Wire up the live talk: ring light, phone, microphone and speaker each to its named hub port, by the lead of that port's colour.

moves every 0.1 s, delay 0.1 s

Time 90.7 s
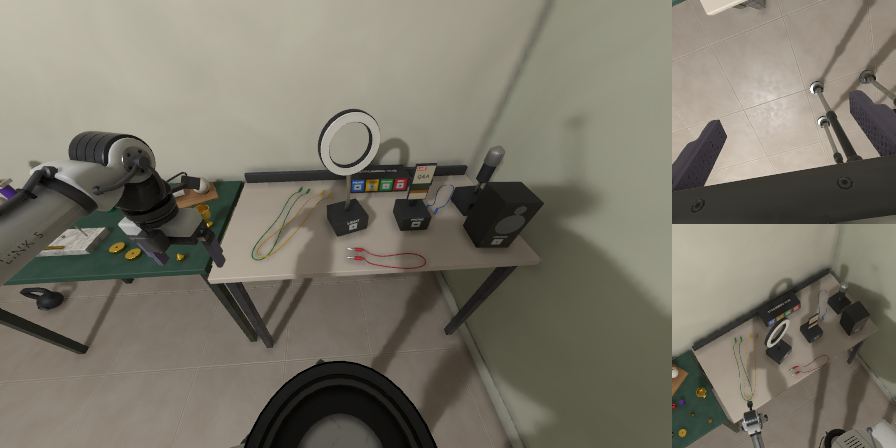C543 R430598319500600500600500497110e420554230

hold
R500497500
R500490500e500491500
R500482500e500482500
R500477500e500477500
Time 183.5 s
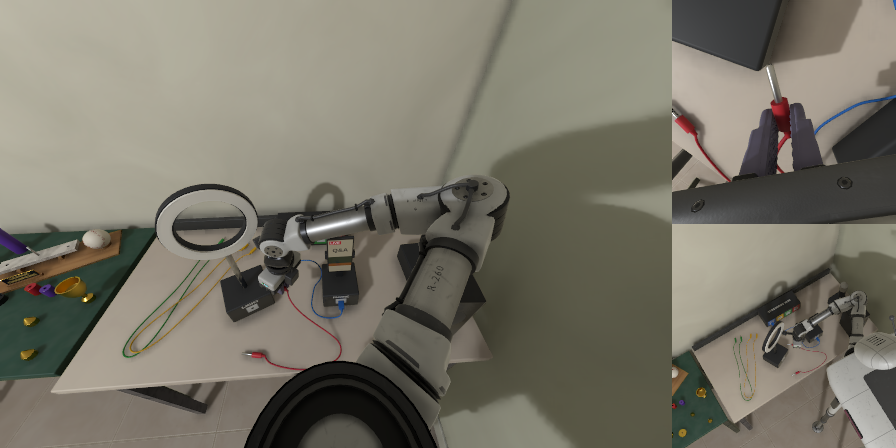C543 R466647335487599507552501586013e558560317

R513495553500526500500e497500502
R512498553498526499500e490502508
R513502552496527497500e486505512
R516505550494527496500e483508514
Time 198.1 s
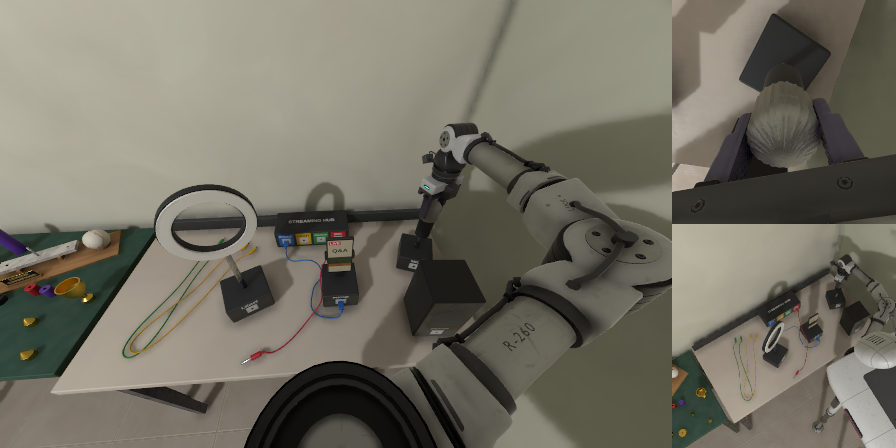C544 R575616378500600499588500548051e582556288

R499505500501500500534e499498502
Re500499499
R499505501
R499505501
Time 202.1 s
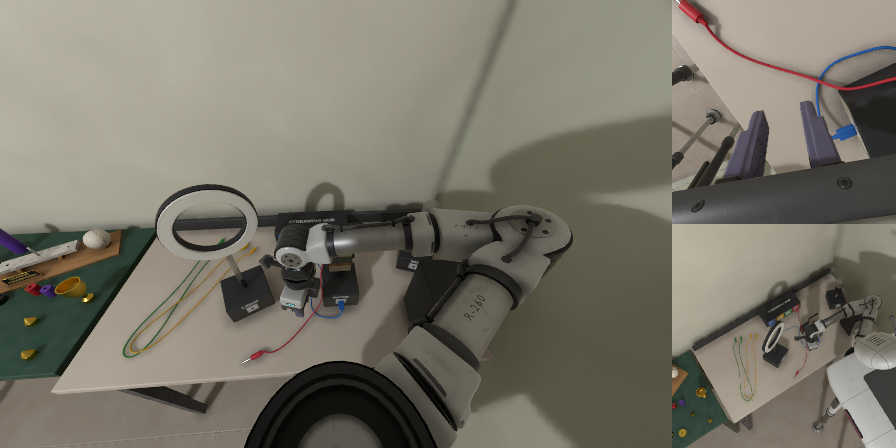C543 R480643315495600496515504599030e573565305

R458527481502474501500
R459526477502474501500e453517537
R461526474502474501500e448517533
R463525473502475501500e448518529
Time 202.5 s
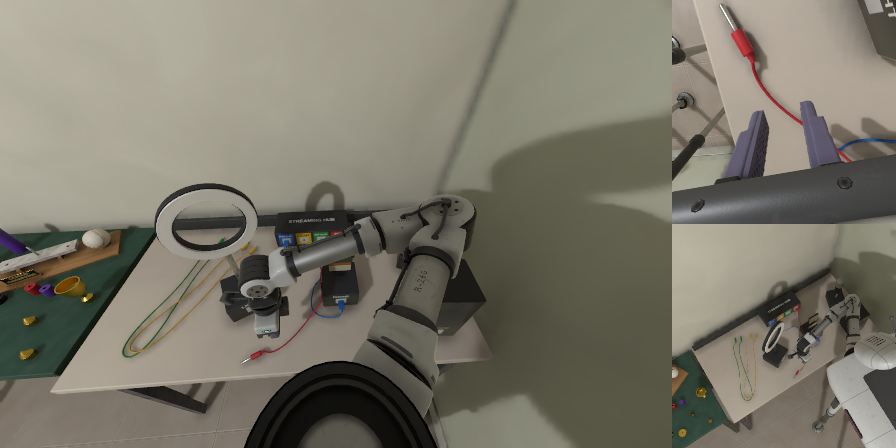C543 R462654305496600497477502597030e554573323

R470521477501482501500e456516521
R480517484500489500500
R491509492500495500500
R497502498
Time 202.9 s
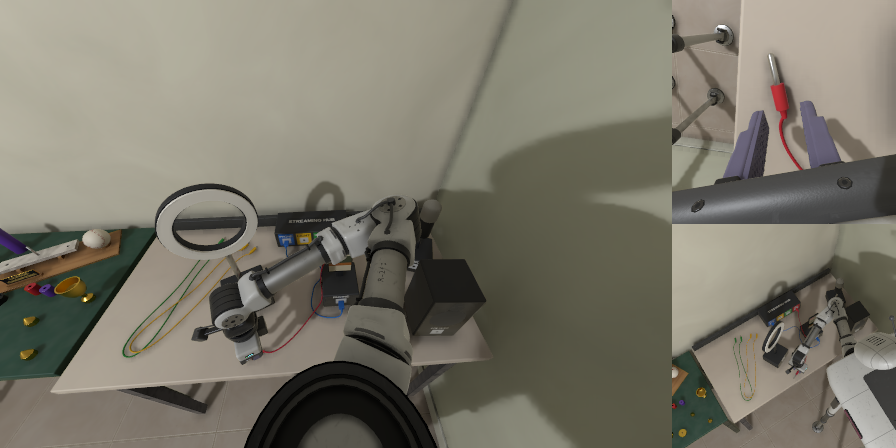C543 R451663297496600497454501589030e535580332

hold
hold
R501511500503501495500
R502522499505502491500
R501523499
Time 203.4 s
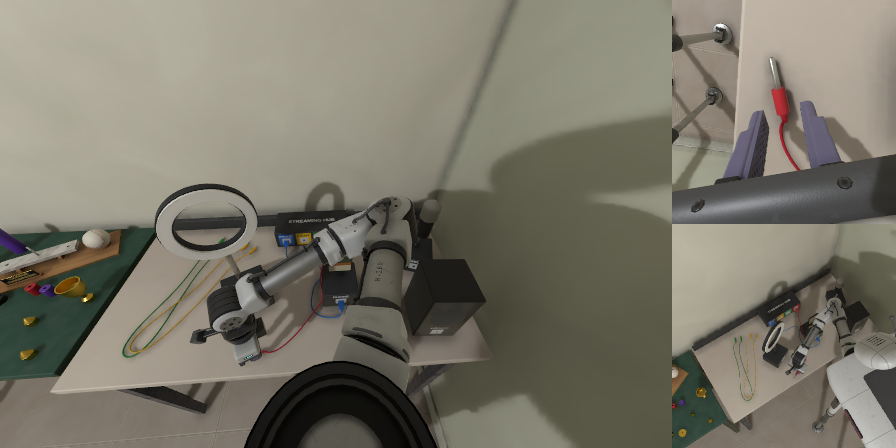C543 R451665296498600499454500589030e531581333

R501517500501501498500
R501509500
hold
hold
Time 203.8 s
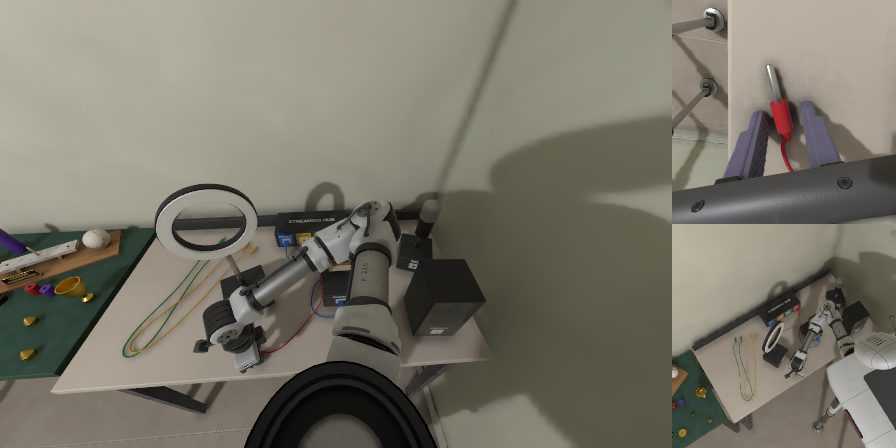C543 R451672296504600502456500590030e525585335

R500501500500500500470
hold
hold
hold
hold
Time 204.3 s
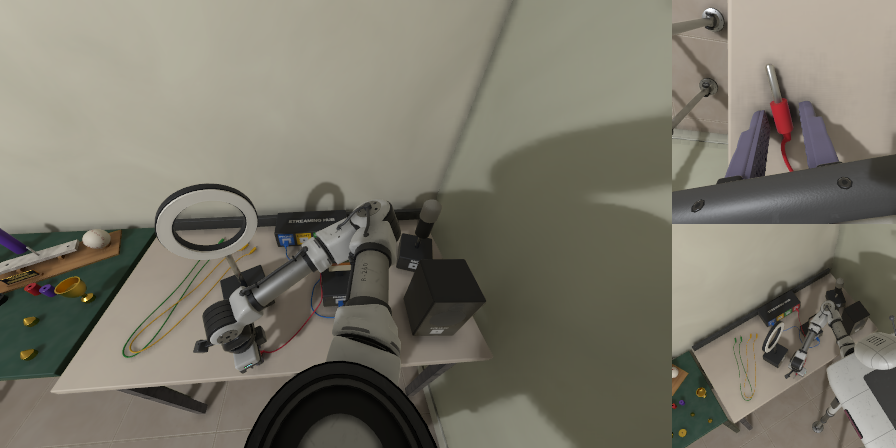C543 R451672296504600502456500590021e525585335

hold
hold
hold
R504489505501496501500
R508476513501493503500
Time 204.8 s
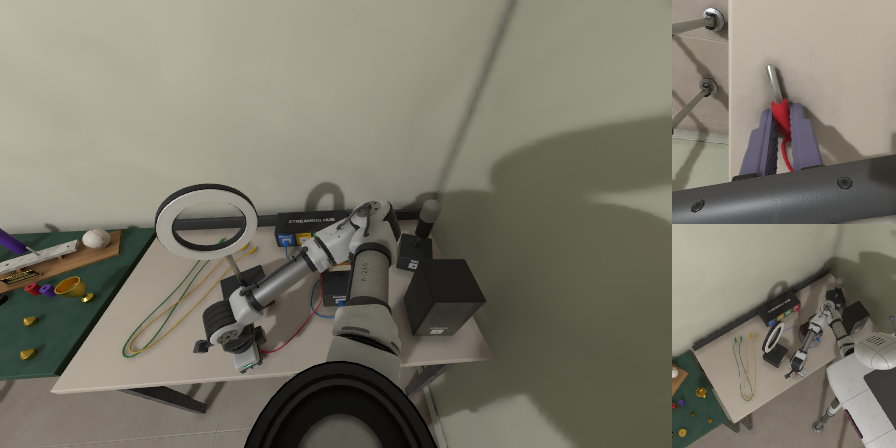C543 R452670297504600503454499589013e527583334

R512468526501490504500e534467489
R513469537501487504500e540464485
R513473545502487503500
R513478549502488503500
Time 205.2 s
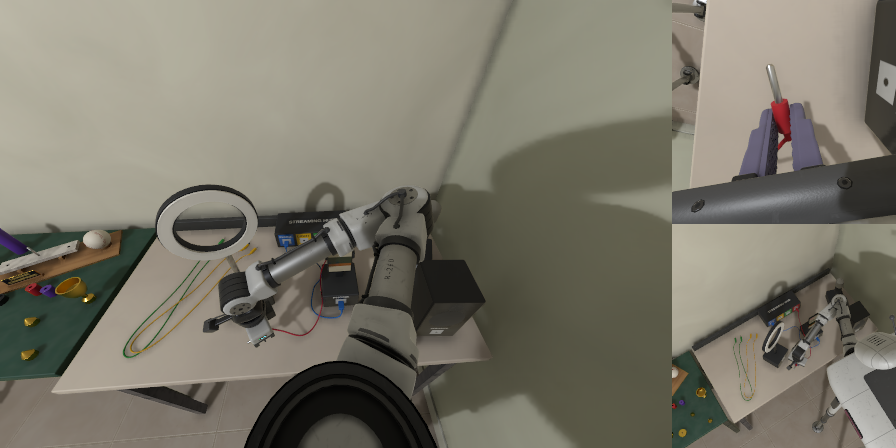C543 R456659309498600504441495581013e538573331

R513481551502489503500
R514483552503491503500e526488483
R514485552503492503500e519492486
R515487552503494503500e516495488
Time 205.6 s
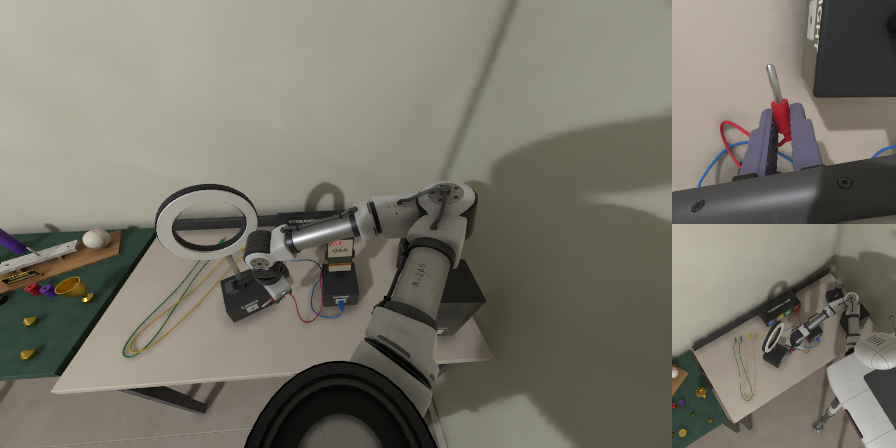C543 R462651331492599507430489571013e552566323

R516488552503496503500e514499490
R519489551503497503500e514501490
R521490550503500503500e511503492
R524491549503504503500e511503492
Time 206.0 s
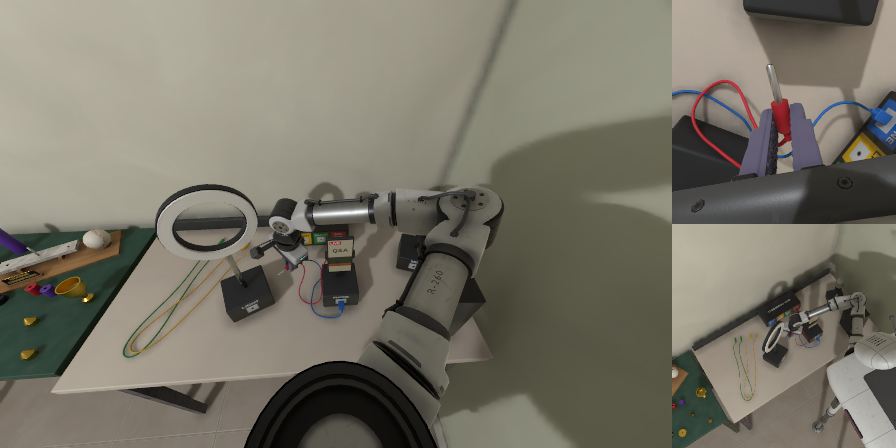C543 R470645356487599511427483567013e560566317

R528492547503509502500e511503492
R533493545504513502500e511502491
R539495540505520502500e514500488
R543496535505526503500e515498486
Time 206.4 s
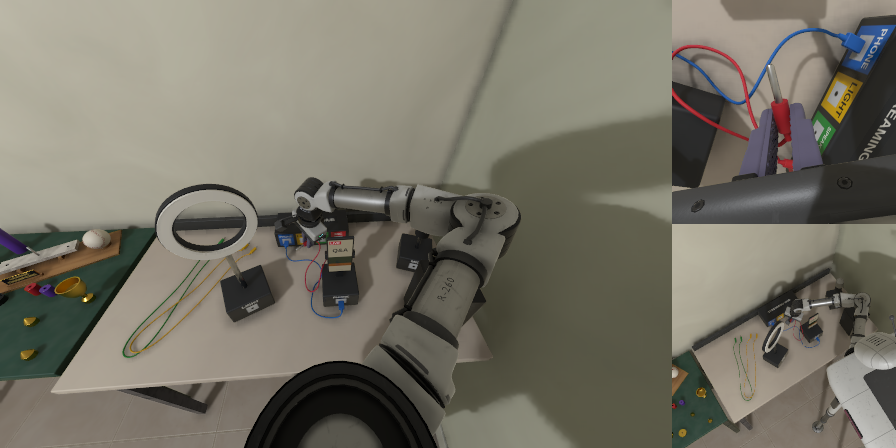C543 R482642374486597517439478576013e563566315

R546498526505530502500e515496485
R547499518504532501500e515495484
R545500510504533501500e514494484
R544502504504534501500e512494485
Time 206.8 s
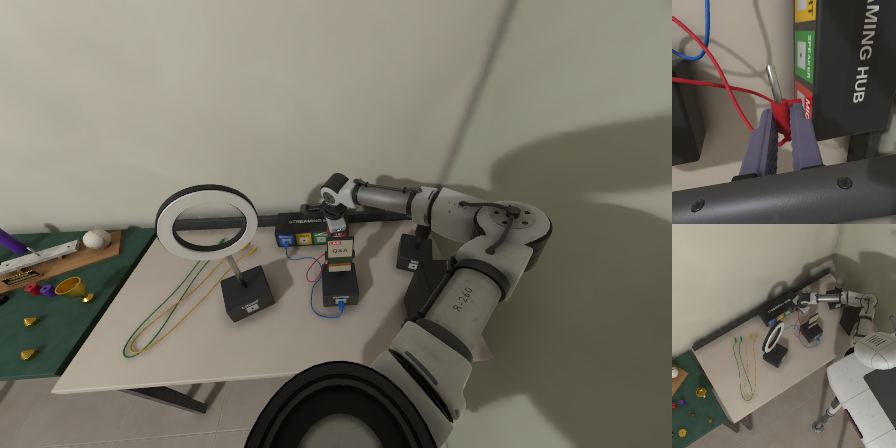C543 R504642385495595529485470594013e571565306

R542502498504534500500e511493485
R542502495504534499500e509494487
R541502491503534499500e509492486
R541503487503534499500
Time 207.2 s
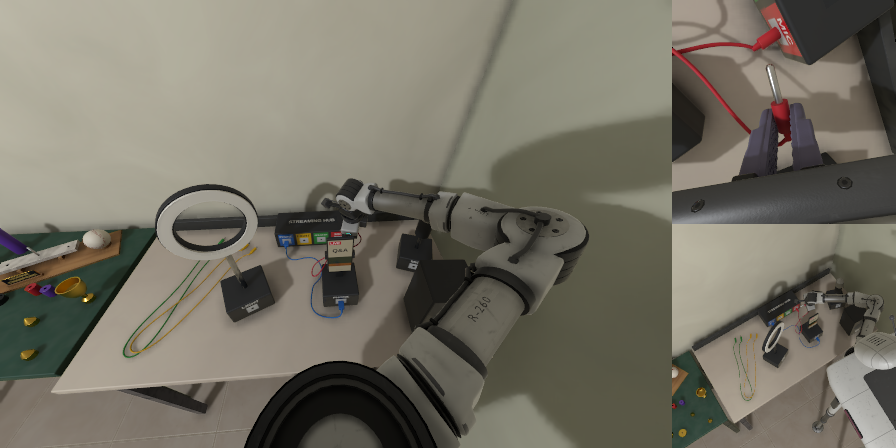C543 R522643383511594533532465588013e576562300

R541503483504534499500
R541503480504534498500
R541503476504534498500e509494484
R539503475504532497500
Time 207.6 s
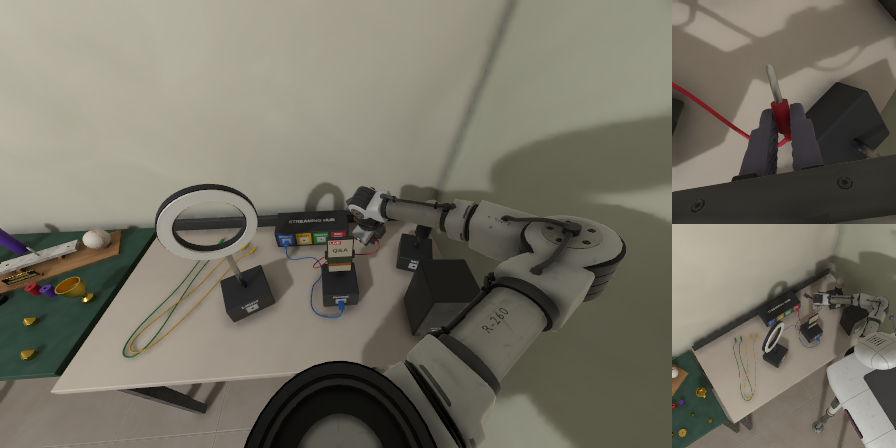C543 R538644376527592529566461564013e579561295

R524502483502520498500
R508501494
hold
hold
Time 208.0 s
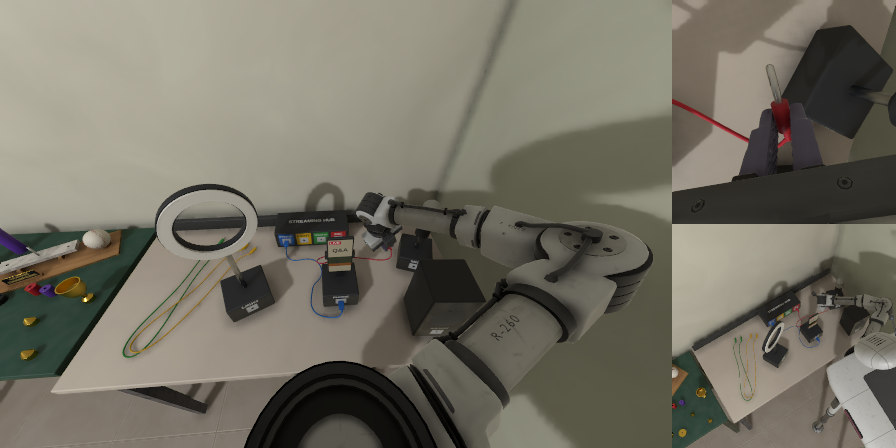C543 R546645370535591524578458545013e581560291

hold
hold
R507502495500505500500
R514503489501511499500
R519504484502515499500
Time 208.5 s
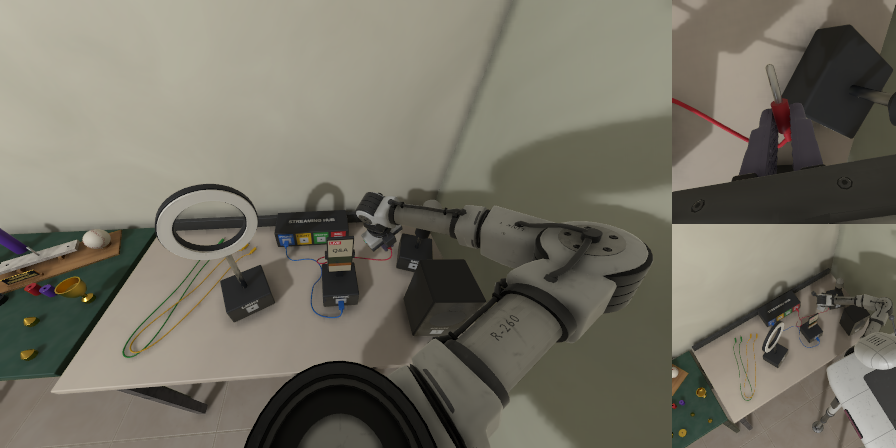C543 R548645369536590523581457541013e582560290

R521504482502517498500
R523504480501519497500e504498492
R523504480501519497500e503497493
R524506480501519497500
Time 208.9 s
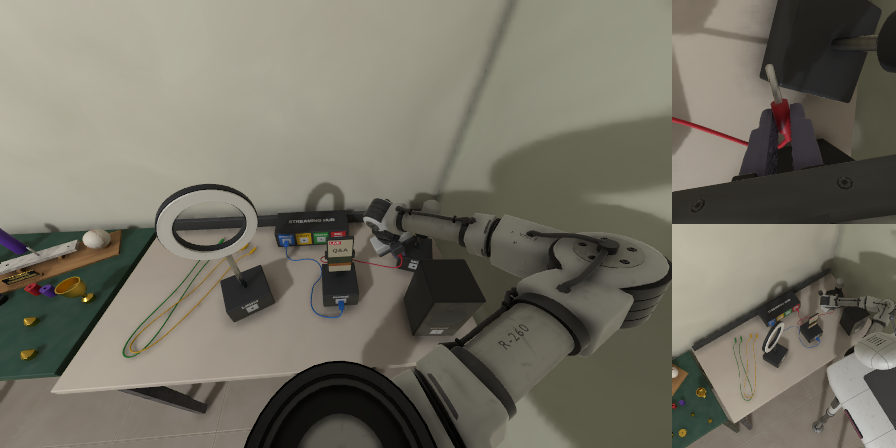C543 R556647362543589516587455521013e584560287

R523507481501519497500
R521508482500518497500
R519510484500517497500
R516511487500515497500
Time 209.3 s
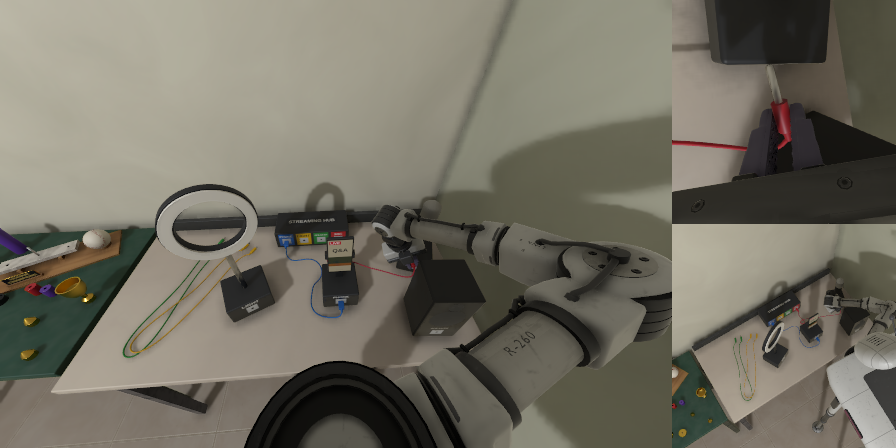C543 R566650354549587504587451496013e586562284

R514512491499513497500e500506503
R510512494499510498500
R507510497499507499500
R503506499500504499500
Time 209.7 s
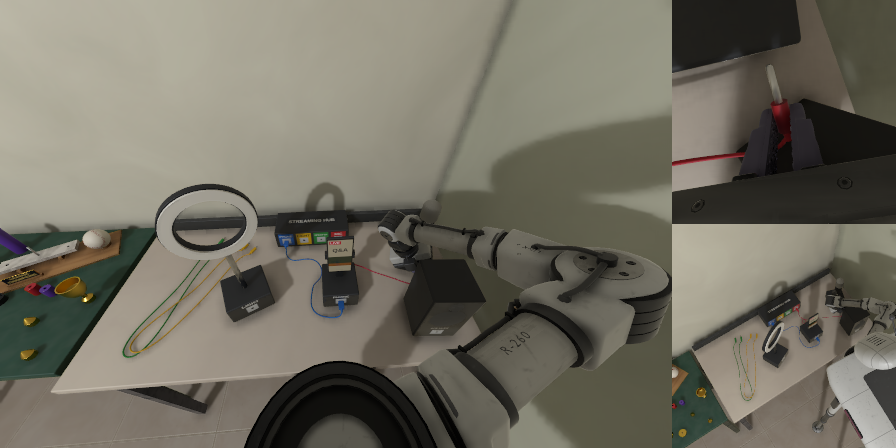C543 R573655349552585492582447479013e586566285

R501502500
R500500500500500500500
hold
R498502501
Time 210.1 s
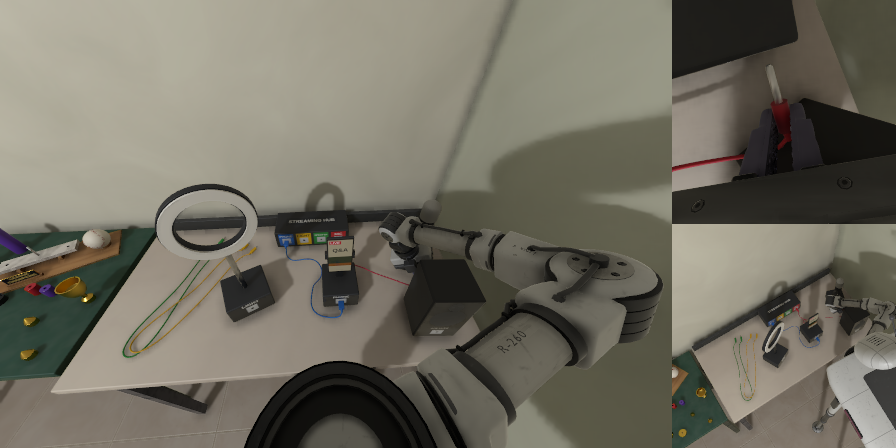C543 R573656349552585491582447477013e586567285

R490514503
R483525505500499500500
R487522506
R496513505
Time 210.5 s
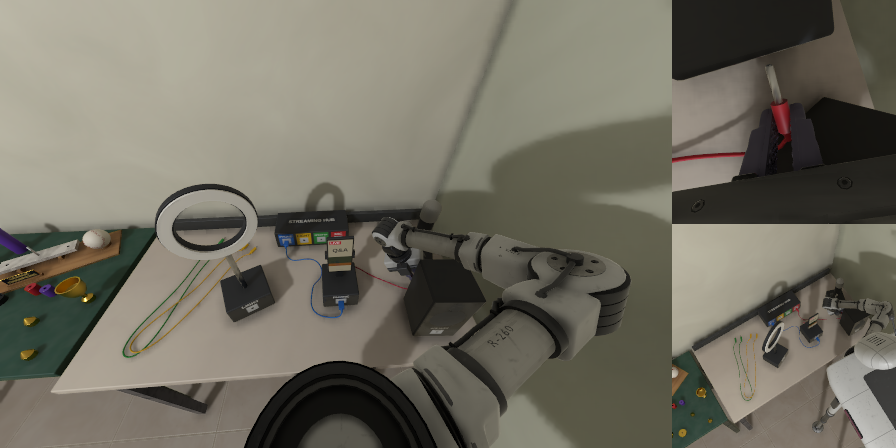C543 R568663351552585491582447478013e585571289

hold
R500501501
hold
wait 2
R500500502
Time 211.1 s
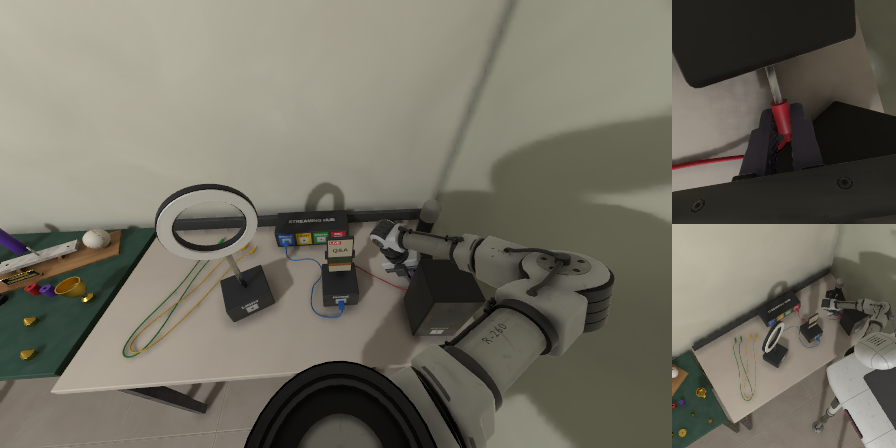C543 R568665352552585491582447478013e584573291

R501500504e499498502
R501501505e499498502
R502500505e498499503
R501500505e499501502
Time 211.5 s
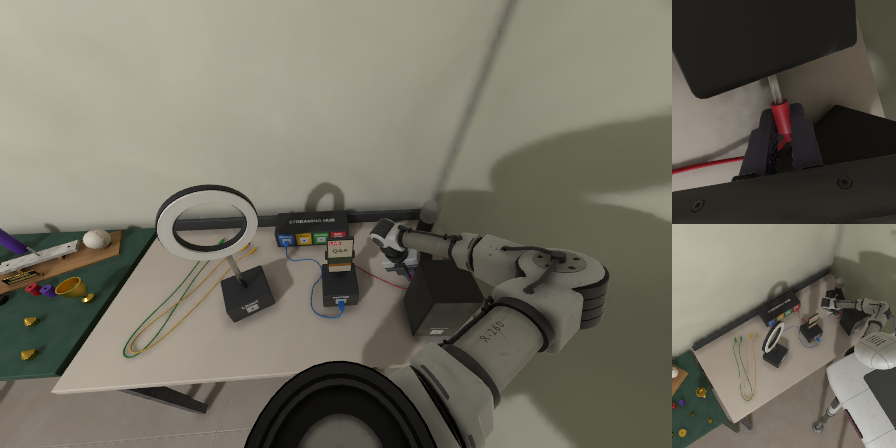C543 R569665354552585491582447477013e583573292

R501500505e499500502
R501500505
R501500505
R501500505
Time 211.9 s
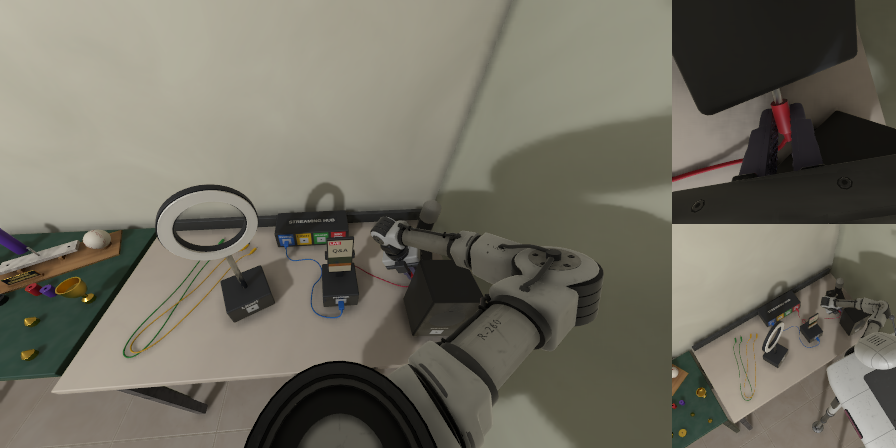C543 R569666355552585491582447477013e583574293

R501500506
R501500506
R501500505
R501501505
